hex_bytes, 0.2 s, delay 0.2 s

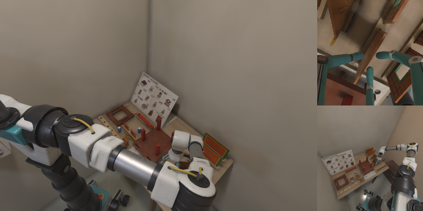R 143 927 436, 0 100 0, -74 0 -67, 29, tips 0 -21 199, 18 10 200, -19 10 199. Base. Camera 1037, 5 69 72, 100 -7 0

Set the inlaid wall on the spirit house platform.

7FC802803800800800E6A80081E8007DE7F78018117F7800800800800
